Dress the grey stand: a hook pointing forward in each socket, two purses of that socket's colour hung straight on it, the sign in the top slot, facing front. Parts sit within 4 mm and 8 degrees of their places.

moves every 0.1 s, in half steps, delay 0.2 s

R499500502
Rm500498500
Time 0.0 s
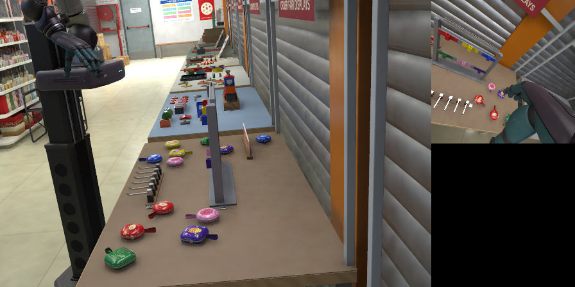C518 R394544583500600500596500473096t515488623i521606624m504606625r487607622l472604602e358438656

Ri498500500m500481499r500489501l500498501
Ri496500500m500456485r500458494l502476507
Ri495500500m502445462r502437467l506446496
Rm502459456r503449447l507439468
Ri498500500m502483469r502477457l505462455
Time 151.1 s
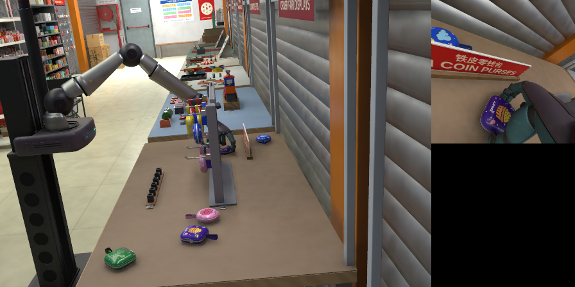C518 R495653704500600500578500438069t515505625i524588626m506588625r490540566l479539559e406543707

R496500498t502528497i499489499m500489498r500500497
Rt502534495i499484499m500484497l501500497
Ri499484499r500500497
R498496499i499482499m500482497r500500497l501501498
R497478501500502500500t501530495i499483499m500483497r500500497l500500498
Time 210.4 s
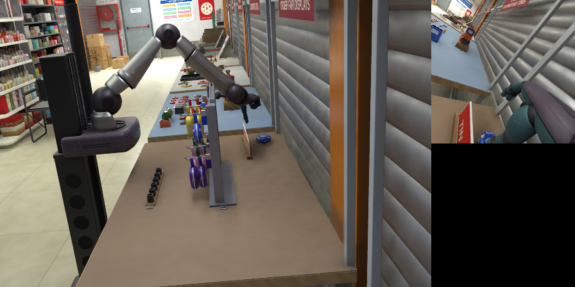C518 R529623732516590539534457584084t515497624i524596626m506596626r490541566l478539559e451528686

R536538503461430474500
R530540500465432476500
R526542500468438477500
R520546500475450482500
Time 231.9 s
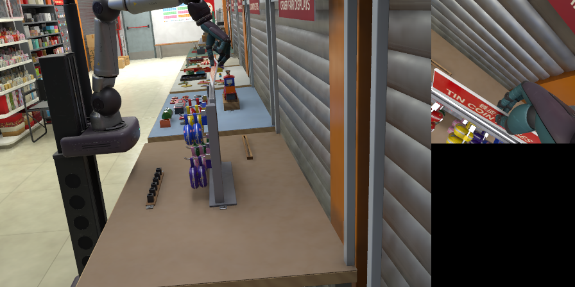C518 R495549619476597494597525502000t515539624i524554626m506555625r490542556l478541551e402495655

hold
hold
hold
hold
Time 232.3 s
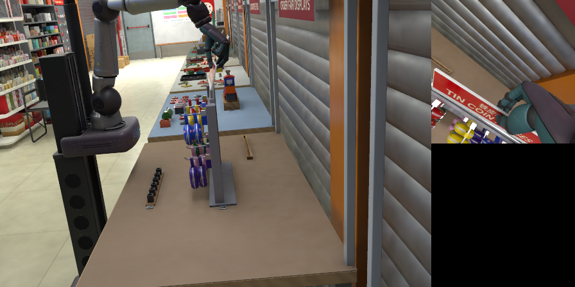C518 R495550618475597494597525502000t515539624i524554626m506555625r490542556l478541551e401495655

R498502504499502497500
R500504504500504496500
R500502504
R499500502
R499504502
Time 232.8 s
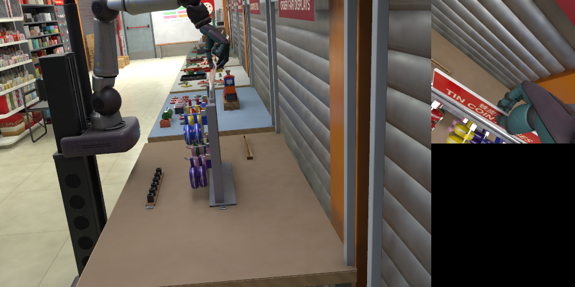C518 R495551619476597494597524501000t515539624i524554626m506555625r490542556l478541551e401495655

R497508501
R498512499
R498512499
R501512498
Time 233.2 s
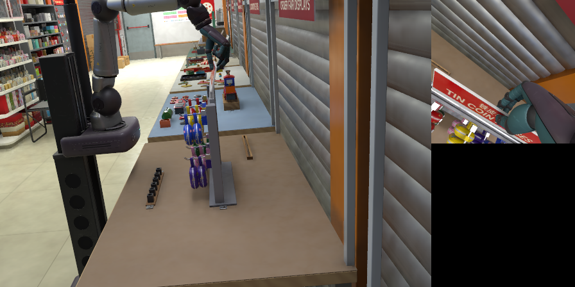C518 R495552619476597494597524501000t515539624i524554626m506555625r490542556l478541551e400495656

R504508500t502514495i498491496m500494498r500501499
R509504500501500498500
R502500501501500494500
R492500499501500487500
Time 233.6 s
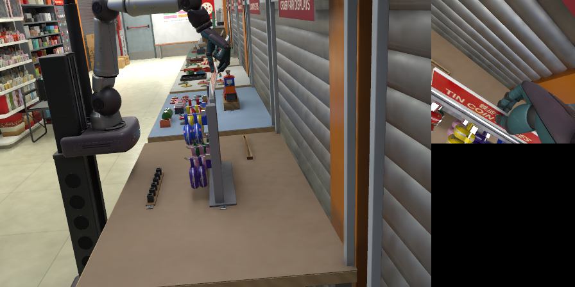C518 R496554619476597495597524501000t515539624i524554626m507555625r490543556l478541551e401495655

R483498499501502483500
R479498497501502483500
R481500498501500483500
R481504498503500484500
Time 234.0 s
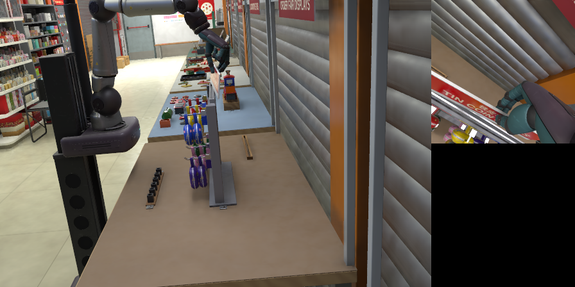C518 R495554619484599495599516500000t515539624i524553625m507555626r490543556l478541551e398494656

R481506498504500482500
R482508496504500482500
R484510497503500484500
R503498499500500504500
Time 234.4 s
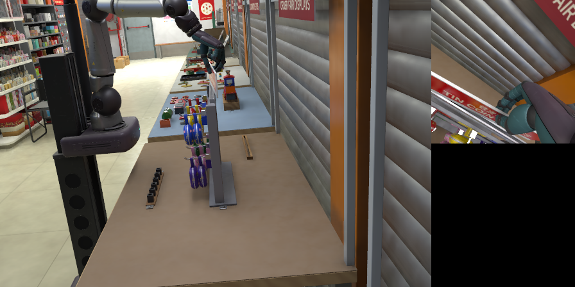C518 R493554619495600496600506500000t515539624i524553625m507555625r490543556l478541551e392494658

R506498501
R509500500499500508500
Rt503515495i498493497m499493496
hold
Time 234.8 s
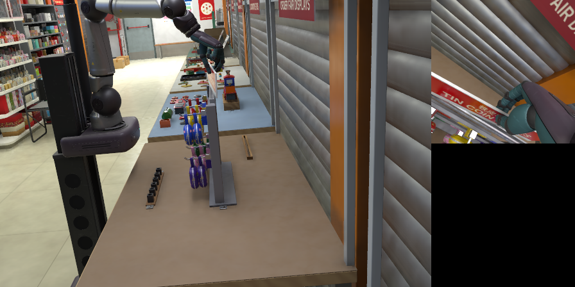C518 R493554619495600497600505500000t515539624i524553625m507555626r490543556l478541551e391494659

hold
R500490500498502504500
R502482501497504507500
R508480501495506517500
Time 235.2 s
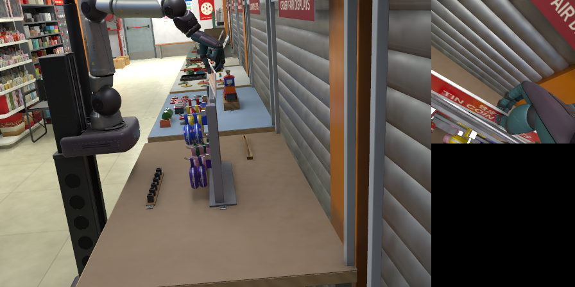C518 R493554619495600496600505500000t515539624i524553625m507555625r490543556l478541551e391494659

R513486501491508525500
R514492502491508526500
R513494501492508523500
R506494501494506515500
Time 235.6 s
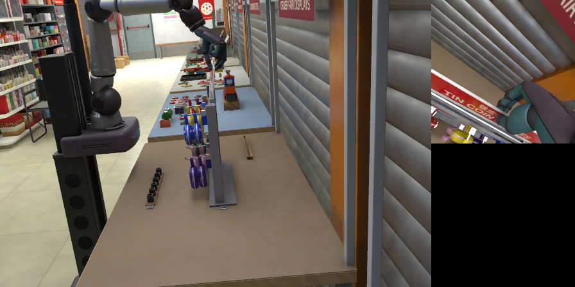C518 R494551619484598493599516496000t515539624i524553625m507555625r490543556l478541551e394494658

hold
hold
hold
hold
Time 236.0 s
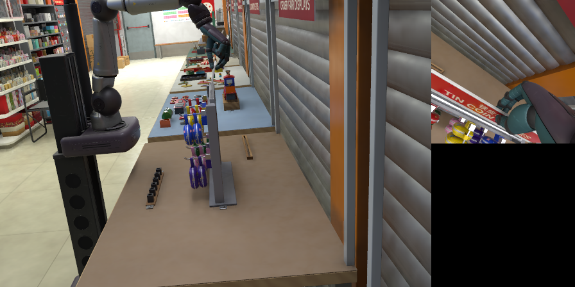C518 R495551619475596490597524492000t515539624i524554625m507555625r490543556l478541551e400495656

hold
hold
R496500500
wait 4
R500498500503496503500
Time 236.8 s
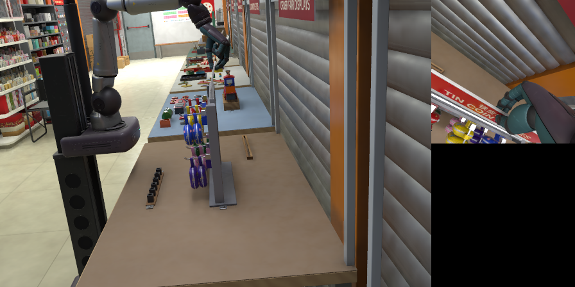C518 R495551619475596490597524492000t515539624i524554625m507555625r490543556l478541551e399495656

R500496500504494506500t504515494
hold
R498500499
R496504498
R496508498
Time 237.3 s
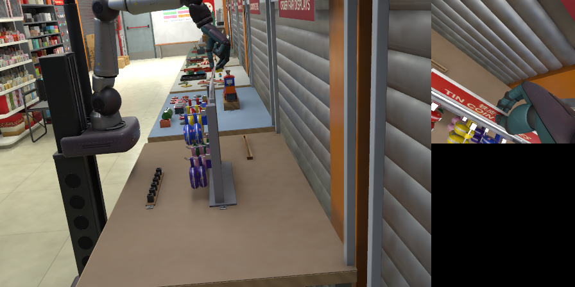C518 R495551619473596491596527495000t516539624i524554625m507555625r490543556l478541551e401495656

R498510499
R498512499
R500510500
R504508500
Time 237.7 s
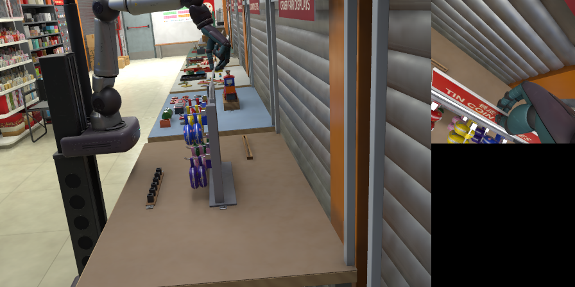C518 R495552619473596491596527495000t516539624i524554625m507555625r490543556l478541551e401495656

R509504500
R503502499502500496500
R492500499502500490500
R483500499501500483500
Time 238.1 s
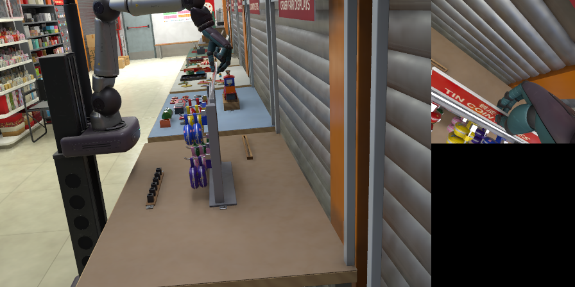C518 R496554619473596491596527495000t516539624i524554625m507555625r490543556l478541551e402495655

R478498499502500481500
R481500498502500481500
R482502496501500483500
R482504496501500483500t503514495m499492496
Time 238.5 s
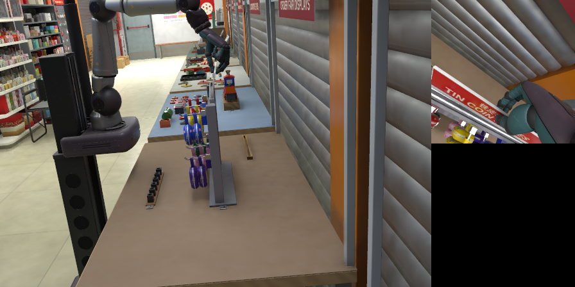C518 R495554619480598492598519496000t516539624i524554625m507555625r490543556l478541551e397494657

R483506499501500483500
R483506499503500484500
R486504503502500486500
R488502508501500487500
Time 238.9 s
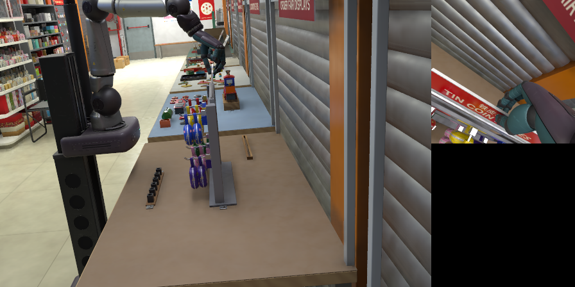C518 R493555619491599493600509496000t516539624i524554625m507555625r490543556l478541551e391494659

R489500510500500491500
R492502508501500494500
R496504500503500497500
R498508495506500501500
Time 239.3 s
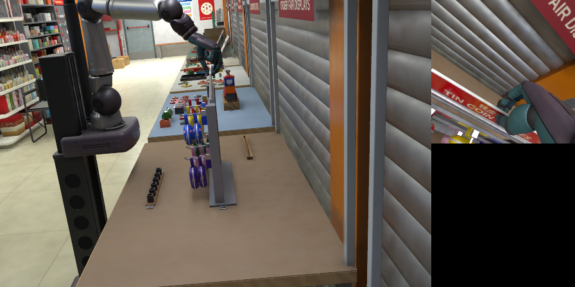C518 R491556620499600494600501496000t516539624i524554625m507555625r490543556l478541551e386494661

R499510493506500501500
R500506496506500501500
R499502497
hold
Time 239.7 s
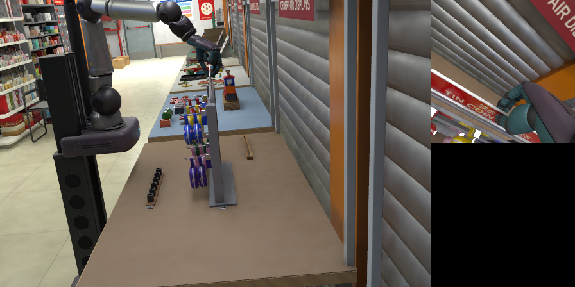C518 R491557620500600496600500496000t516539624i524554625m507555625r490543556l478541551e386494661

hold
Rt502508498i499496499m499495498
Rt500501500i500499500m500499500
Rt500498500i500502500m500502500
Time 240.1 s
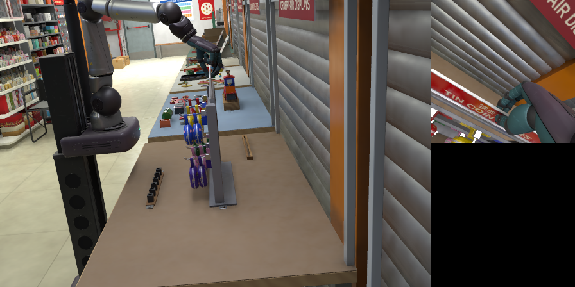C518 R491557619500600498600500496000t516539624i524554625m507555625r490543556l478541551e387494660

Rt500497500i500504500m500504500
Rt500493499i500510500m500508499r500499501l500499501
Rt500490500i500511500m500510500r500499502l500499504
R498500499t500492500i499508500r500498506l500499503
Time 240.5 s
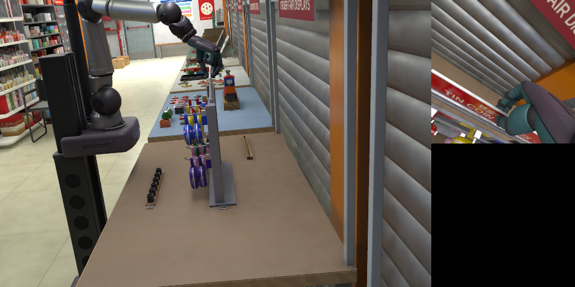C518 R491557619500600498600500496005t515537625i525556626m507557625r490543556l478541551e387494660

Rr500499504l501499506
hold
Rm499500500r500498503l501499504
R498494499r500498503l500500502
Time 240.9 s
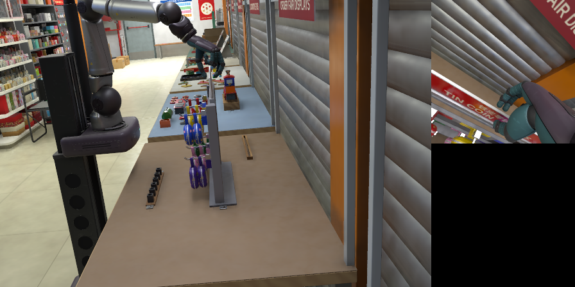C518 R491557619500600498600500496024t515528624i524566626m507567625r490541561l478540555e387494660

R498478499r500499503l500500501
R498460499t500491500i500509500m500509500
R498448499t500482500i500518500m500518500r500501501
R498446499r500501501
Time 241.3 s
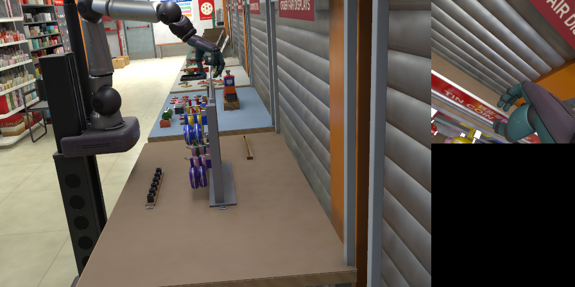C518 R491556619499600498600500496025t515527624i524566626m506567625r490539564l479539559e387494660

R498452499r500501501
R498462499r500500501
hold
hold
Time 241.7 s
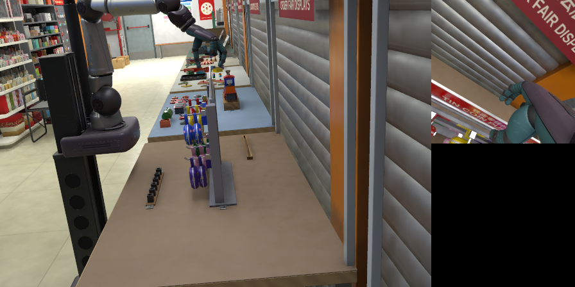C518 R491547619500600498600500496059t515510625i524584626m506584625r490540565l479539559e386494661

hold
R498480499t500497500i500504500m500503500
R498462499t500490500i500510500m500510500
R498442499
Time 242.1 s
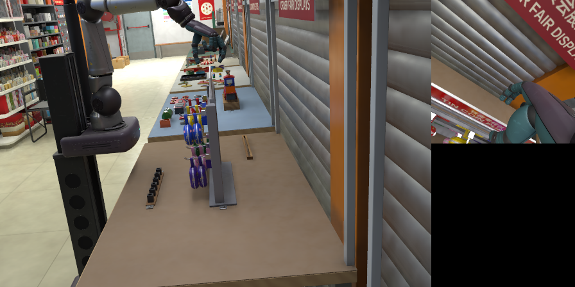C518 R491545619500600498600500496061t515509624i524584626m506585625r490540566l479539559e386494661

R498436499
R498438499
R498450499
R498468499
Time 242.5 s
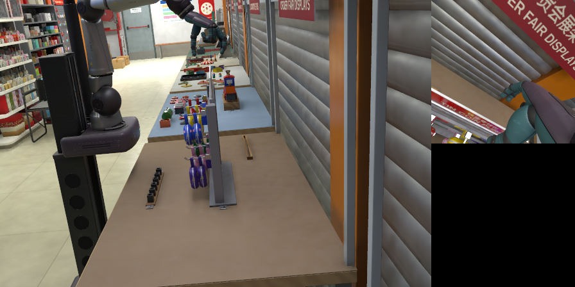C518 R491537619500600498600500496079t515500625i524594626m506594625r490540566l479539559e386494660

hold
hold
hold
hold
